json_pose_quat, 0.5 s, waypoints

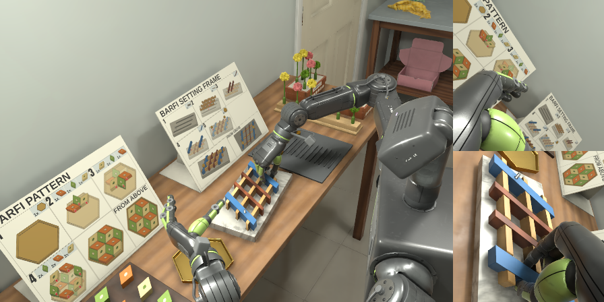R 420 -268 51, 5 -4 -100, 63 77 0, 7, tips 15 31 124, 15 61 126, 7 45 62, -10 42 56, -22 42 51. L 482 130 293, 8 -99 11, -99 -7 9, 96, tips 15 12 123, 21 -106 124, 4 -106 125, -13 -107 122, -28 -104 102. Base. Camera 157 746 932, 29 -75 -59, -95 -32 -7
{"right": {"position": [0.420, -0.268, 0.051], "rotation": [0.030, 0.336, 0.941, -0.011], "gripper": 0.007, "thumb": [0.015, 0.031, 0.124], "index": [0.015, 0.061, 0.126], "middle": [0.007, 0.045, 0.062], "ring": [-0.010, 0.042, 0.056], "little": [-0.022, 0.042, 0.051]}, "left": {"position": [0.482, 0.130, 0.293], "rotation": [0.530, 0.512, -0.431, 0.521], "gripper": 0.096, "thumb": [0.015, 0.012, 0.123], "index": [0.021, -0.106, 0.124], "middle": [0.004, -0.106, 0.125], "ring": [-0.013, -0.107, 0.122], "little": [-0.028, -0.104, 0.102]}, "base": [0.000, 0.000, 0.000]}

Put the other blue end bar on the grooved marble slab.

{"right": {"position": [0.420, -0.269, 0.079], "gripper": 0.014, "thumb": [0.015, 0.027, 0.125], "index": [0.015, 0.066, 0.126], "middle": [0.007, 0.044, 0.068], "ring": [-0.010, 0.040, 0.062], "little": [-0.022, 0.041, 0.055]}, "left": {"rotation": [0.530, 0.511, -0.431, 0.521]}, "base": [0.000, 0.000, 0.001]}
